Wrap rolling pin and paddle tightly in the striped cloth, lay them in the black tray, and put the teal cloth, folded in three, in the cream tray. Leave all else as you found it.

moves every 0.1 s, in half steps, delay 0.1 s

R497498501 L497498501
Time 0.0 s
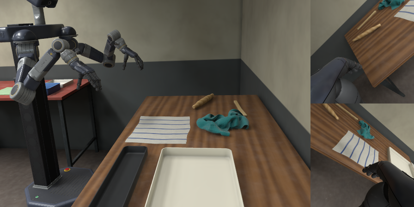C516 R415577593500600500596500472096t515488623i521606624m504606625r487607622l472604602e334579589 L460575713500600500404500528096t515512623i521394624m504394625r487393622l472396602e412569781

R499492502 L497494501
R499478502e503480499 L499480502e501482498
R499464502e500464500 L499464502e500464500
R496456502e500458500 L497456501e500456500
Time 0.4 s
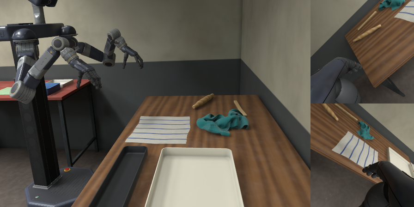C516 R415572593500600500596500472096t515488623i521606624m504606625r487607622l472604602e335574589 L460571713500600500404500528096t515512623i521394624m504394625r487393622l472396602e412564781

R496460502e501462503 L496460502e500460500
R499472502e501470503 L497470501e498470499
R499488502 L499488502
hold
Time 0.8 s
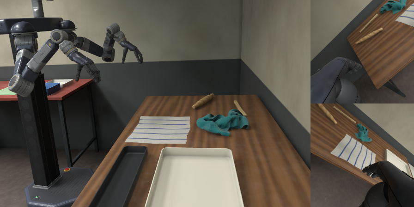C516 R415566593500600500596500472096t515488623i521606624m504606625r487607622l472604602e335568589 L459565713500600500404500528096t515512623i521394624m504394625r487393622l472396602e412558781

hold
hold
hold
hold
B503497503
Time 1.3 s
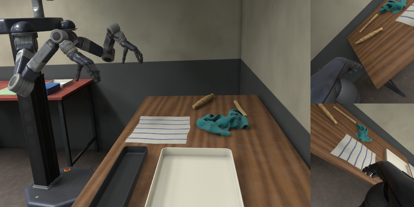C516 R415566593500600500596500472096t515488623i521606624m504606625r487607622l472604602e335568589 L460565713500600500404500528096t515512623i521394624m504394625r487393622l472396602e412558781

B509492508
B515487513
B521482518
L502500494 B526478523
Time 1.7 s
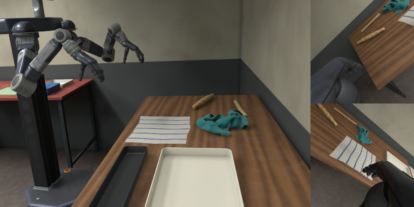C516 R422566591500600500597500475096t515488623i521606624m504606625r487607622l472604602e340568586 L462565713500600500403500525096t515512623i521394624m504394625r487393622l472396602e413558779

B531474527
B536470531
B540466535
B544464539
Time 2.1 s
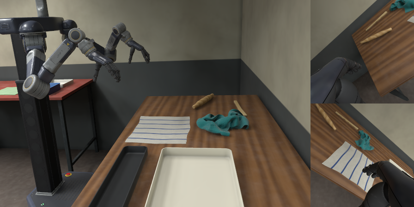C516 R443566585500600500599500484096t515488623i521606624m504606625r487607622l472604602e360568573 L472565709500600500401500516096t515512623i521394624m504394625r487393622l472396602e416558772

B547462541
R500500500 B550459543
B552457545
B553457546
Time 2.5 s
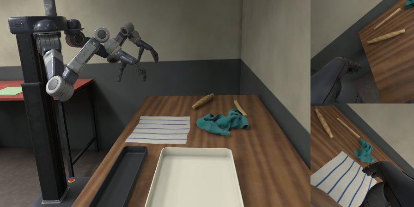C516 R478566579500600500600500499096t515488623i521606624m504606625r487607622l472604602e402568554 L489565707500600500400500501096t515512623i521394624m504394625r487393622l472396602e425558759

B553457546
B553457546
B553457546
B552458545
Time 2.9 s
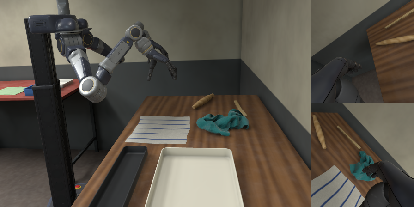C516 R509566578500600500599500511096t515488623i521606624m504606625r487607622l472604602e431568545 L503565706500600500401500489096t515512623i521394624m504394625r487393622l472396602e432558752

B549459543
B546462541
B543465538
B539467534
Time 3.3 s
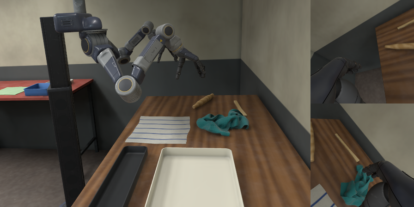C516 R541566581500600500597500524096t515488623i521606624m504606625r487607622l472604602e468568538 L518565707500600500403500476096t515512623i521394624m504394625r487393622l472396602e441558743

B535470530
B530475526
B525479522
B519483518
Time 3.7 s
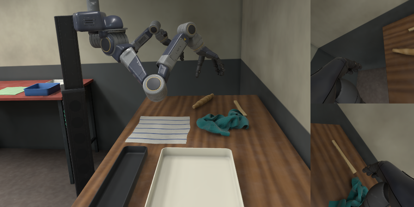C516 R562567586500600500594500533096t515488623i521606624m504606625r487607622l472604602e496568537 L529565710499600500406500467096t515512623i521394624m504394625r487393622l472396602e449558738

B514488513
B508494507
hold
hold
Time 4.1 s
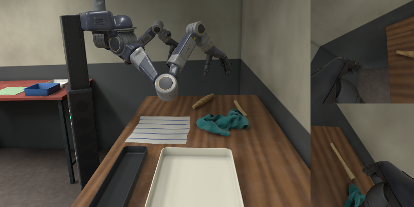C516 R570566589500600500593500536096t515488623i521606624m504606625r487607622l472604602e508568537 L532565711500600500407500464096t515512623i521394624m504394625r487393622l472396602e452558736

hold
hold
hold
hold
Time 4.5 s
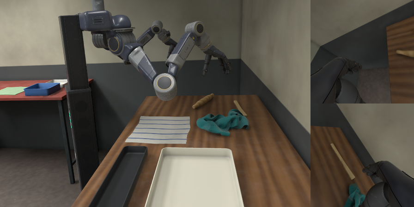C516 R569566589500600500593500536096t515488623i521606624m504606625r487607622l472604602e507568537 L531565711500600500407500464096t515512623i521394624m504394625r487393622l472396602e452558736

hold
hold
hold
Lm500503500
